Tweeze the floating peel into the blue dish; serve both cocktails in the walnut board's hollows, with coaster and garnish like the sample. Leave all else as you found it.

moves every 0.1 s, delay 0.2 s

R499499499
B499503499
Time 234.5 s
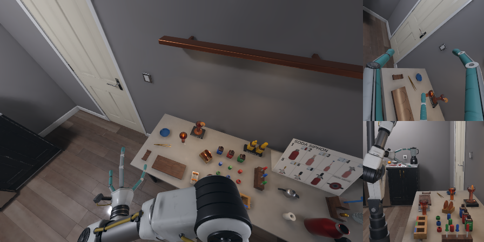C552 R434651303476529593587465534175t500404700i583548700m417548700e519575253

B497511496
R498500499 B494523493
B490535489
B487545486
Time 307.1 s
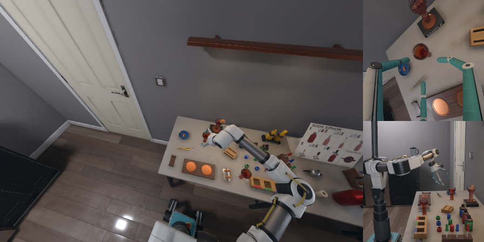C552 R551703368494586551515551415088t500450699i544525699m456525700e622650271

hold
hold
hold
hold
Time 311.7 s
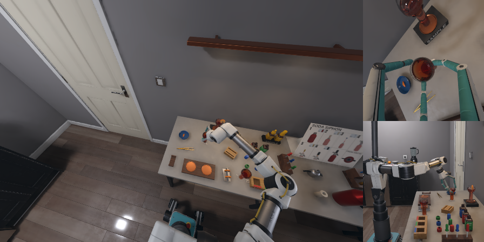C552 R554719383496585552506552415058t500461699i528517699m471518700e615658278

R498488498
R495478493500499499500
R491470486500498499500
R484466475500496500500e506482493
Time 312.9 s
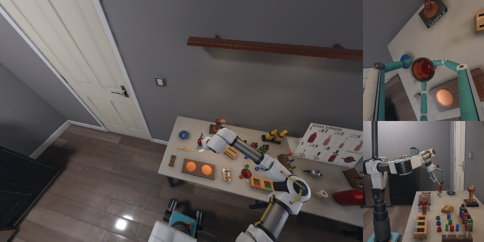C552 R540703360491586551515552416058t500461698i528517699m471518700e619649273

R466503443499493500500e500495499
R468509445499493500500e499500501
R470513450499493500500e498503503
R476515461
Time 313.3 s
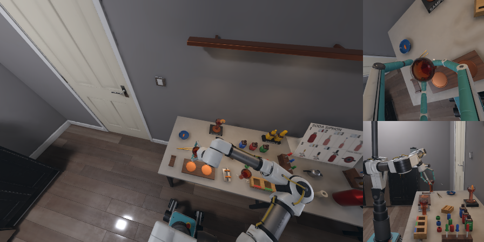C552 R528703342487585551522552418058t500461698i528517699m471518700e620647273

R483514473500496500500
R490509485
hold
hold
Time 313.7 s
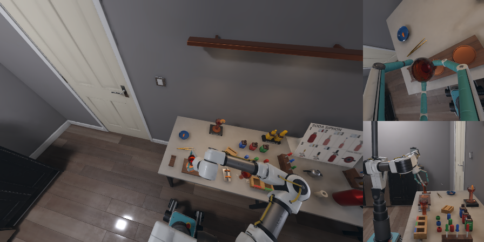C552 R520708328484585549527552419058t500461698i528517699m471518700e619648275

hold
R499499499
hold
hold
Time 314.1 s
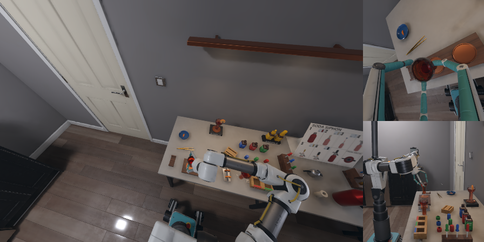C552 R519709326483585549528552419058t500461698i528517699m471518700e618649275

hold
R499501499
R499505499
R499509499500499500500
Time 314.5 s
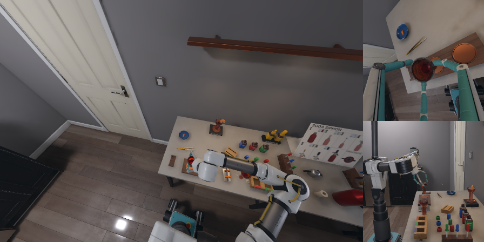C552 R520709326483585549528552419058t500461698i528517699m471518700e619649275

R500512499
R500510499
R500508499
hold
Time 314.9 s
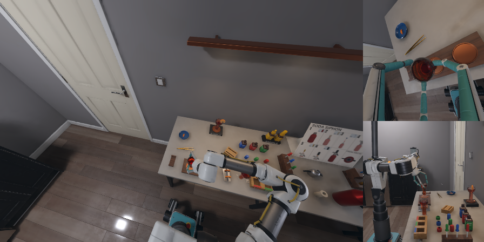C552 R520712326483585549528552420058t500461698i528517699m471518700e619651274

Rt500514498i482489495m519488495
R498500499t500505500i494496499m506496499
Rt500499500i501500500m499500500
Ri501501500m499501500
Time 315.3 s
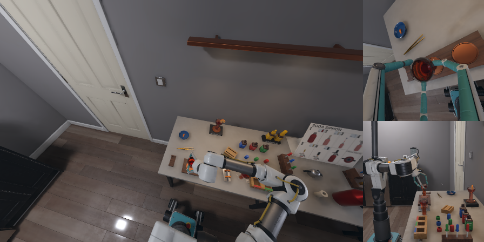C552 R520714326482585549529552420058t500461699i529517699m471518700e619652274

Rt500499500i501501500m498501500
Rt500499500i501501500m498501500
Rt500495500i506504500m494503500
Rt500489500i511507500m489506500
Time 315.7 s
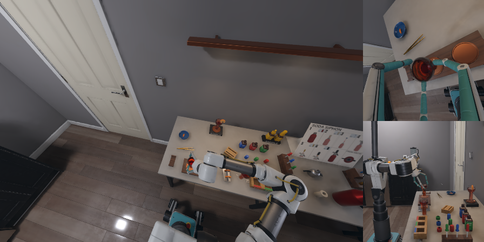C552 R520714326482585549529552420063t500459699i531518700m469519700e619652274

Rt500491500i510506500m491505500
Rt500497501i506503500
Rt500502501m498500500
Rt500503500
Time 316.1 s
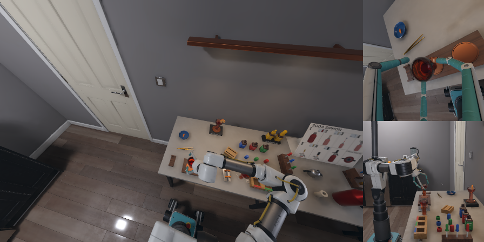C552 R520714326482585549529552420084t500449699i540524700m460524700e619652274

hold
hold
hold
R500494497
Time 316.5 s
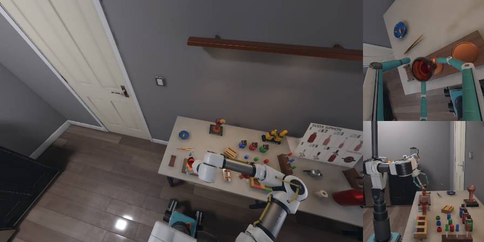C552 R520714326482585549529552420084t500452699i542524700m458524700e619652274

R501488494
R503478488
R506470483500501500500
R514465478500505499500
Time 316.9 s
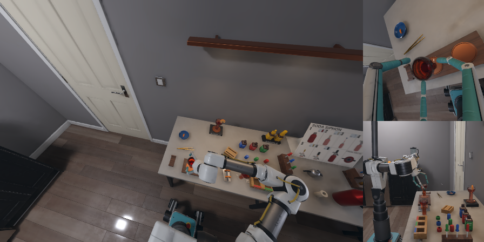C552 R520713326482585549529552420084t500452699i542524700m458524700e619652274

R523463476499509499500e517475475
R537468475499514499500
R548475476499519499500
R557482478499522500500
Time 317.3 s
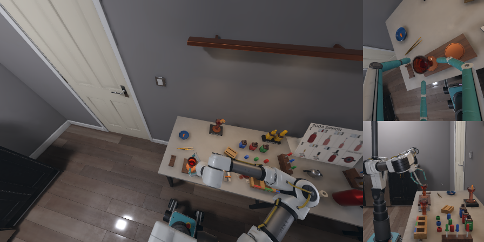C552 R526702319486585550524552418084t500452699i542524700m458524700e622646270

R562488480499524500500
R565492481498524500500e529503441
R566495483498524500500e527504438
R566497484498524500500
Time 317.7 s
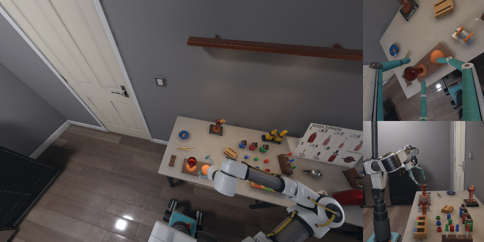C552 R545696312497586551504551414084t500452699i542524700m458524700e630642256

R566499485498524500500
R567501486498524500500
R567502487498525500500
R567504488498525500500
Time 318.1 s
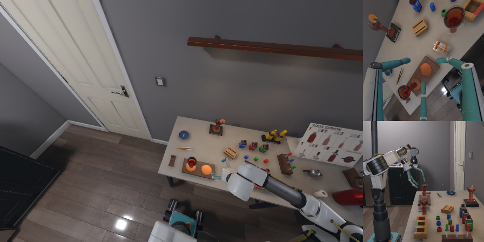C552 R564696308508587549484550415084t500452699i542524700m458524700e638644237

R566507489498524500500
R564511492498524500500
R559515495498522500500
R546515498498519500500
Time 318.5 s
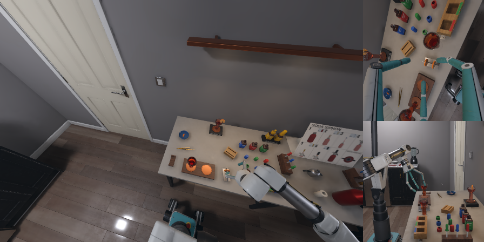C552 R589698304521588542458547422084t500452699i542524700m458524700e641648220

R533514499498514500500
R518509500
hold
hold
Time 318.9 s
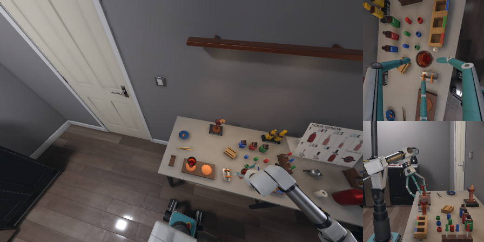C552 R605703302528589535443545431084t500452699i542524700m458524700e642651212

hold
hold
hold
hold
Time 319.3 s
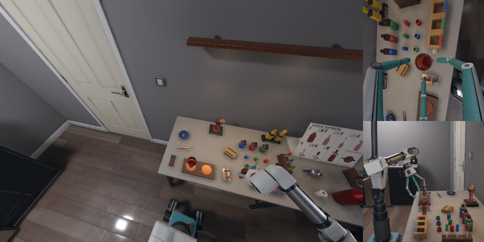C552 R606704302529589534442545432084t500452699i542524700m458524700e642652211

hold
hold
hold
hold
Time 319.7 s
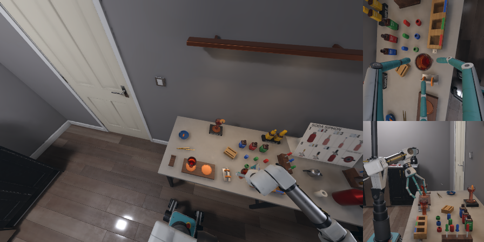C552 R606704302529589534442545432084t500452699i542524700m458524700e642652211

hold
hold
hold
hold
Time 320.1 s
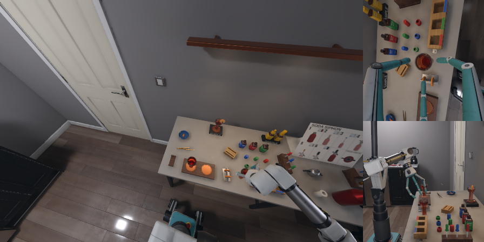C552 R606704303529589534442545432084t500452699i542524700m458524700e642652211

R500503501
R502509503e500500494
R505519506500501500500
R508527509
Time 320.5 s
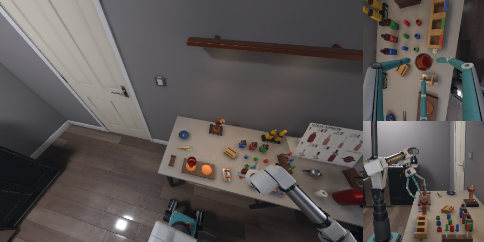C552 R606704303529589534442545432084t500452699i542524700m458524700e642652211

R508531510
R508530510
R506523508
R503515505
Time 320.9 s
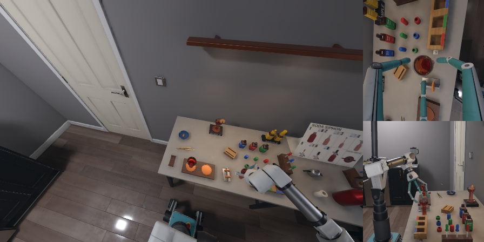C552 R609713305529589534442545432084t500452699i542524700m458524700e642653211

R501508503
hold
R499500500
Rt500503500i498498500m502499500
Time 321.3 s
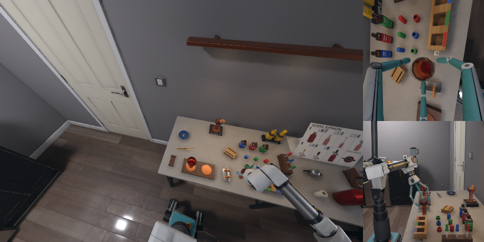C552 R610718307529589534442545432084t500452699i542524700m458524700e642655211

Rt500505500i496497500m504498500
hold
Rt500505500i495498500m504497500
Rt500505500i495498500m504497500
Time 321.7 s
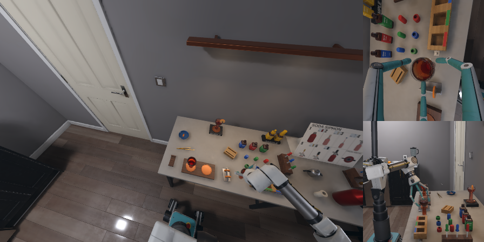C552 R610718307529589534442545432078t500455699i539522700m461523700e642655211

Rt500505500i495498500m504497500
Rt500500501i496497500m505498500
Rt500499500i496497500m505498500
Ri496497500m505498500
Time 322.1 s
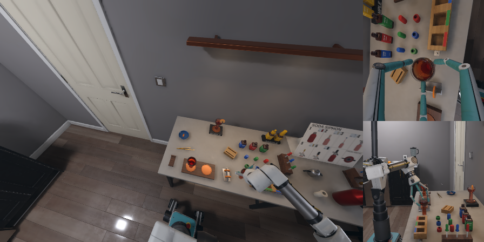C552 R610718307529589534442545432068t500460699i534520700m465520700e642655211

Ri495497500m505497500
Rt500501500i498499500m502499500
Rt500507499i492496498m508495498
Rt500514497i483491495m517490495
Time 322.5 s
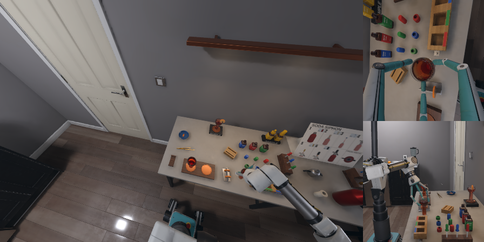C552 R610718307529589534442545432063t500459699i531517700m469518700e642655211

Rt500519496i476487493m524486493
hold
Ri477486493m524487493
hold
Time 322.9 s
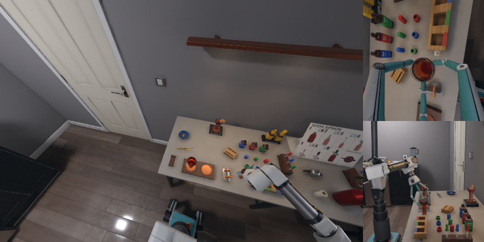C552 R610718307529589534442545432059t500462698i529517699m470517699e642655211

hold
R498494499
R498488499
R496477500500498500500
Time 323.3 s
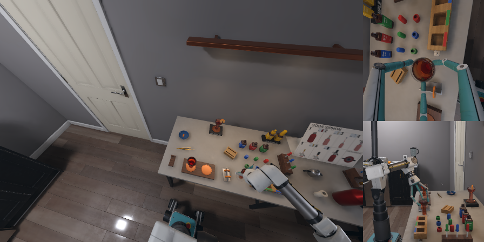C552 R610718307529589534442545432058t500462698i529517699m470517699e642655211

R492466501499495500500
R483457503499490500500
R473453504498487500500
R461457506498484501500t500518497i476486493m524486493e499486519
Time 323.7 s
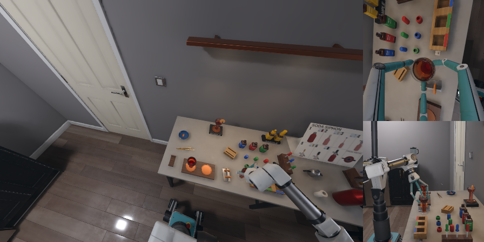C552 R609711307528590535444544430058t500462698i530517699m470517699e642654212

R452463508498482501500e497484527
R446471510499481501500e496484530
R442478511499481501500
R439485511500481501500
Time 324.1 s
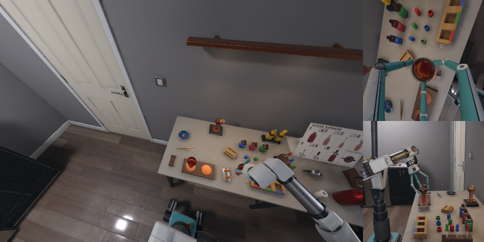C552 R597699310521590537456543421058t500463698i529517699m470518699e641649218

R438490511500481500500
R438496511500481500500
R438502511501482500500
R439509511501482501500e487498539
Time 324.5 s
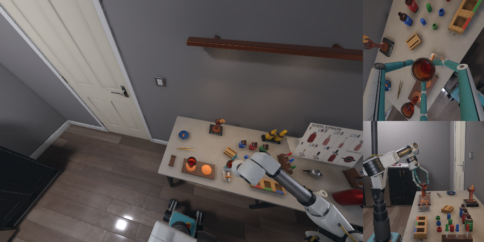C552 R580695314513591540471542414058t500463698i529517699m470518699e639645232

R442517510502482501500
R449525508502482500500
R457531506502483500500
R470530504502486500500
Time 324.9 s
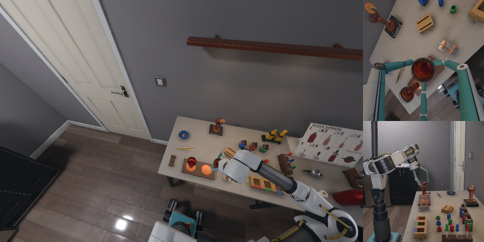C552 R559698318504590543491543410058t500463698i529517699m470518699e634643246

R481525502502489500500
R490516500
hold
hold
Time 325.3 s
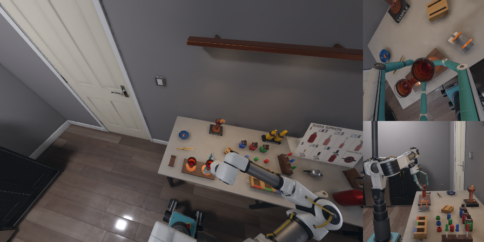C552 R550707319498589545505545411058t500463698i529518699m470518699e632647253

R498499500
hold
hold
hold
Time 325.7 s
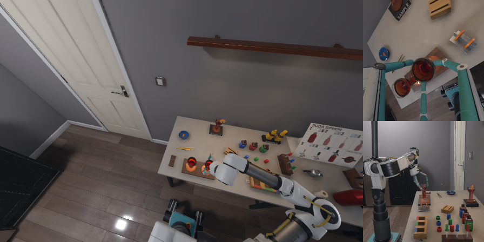C552 R549709319497589545507545411058t500463698i529518699m470518699e632649253

hold
hold
hold
hold
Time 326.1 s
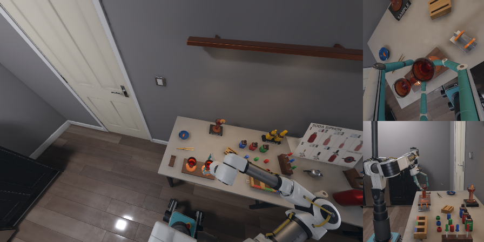C552 R549709320497589545507545411058t500463698i529518699m470518699e632649253

R498501499
R498505499
R498509499500499500500
R498512499
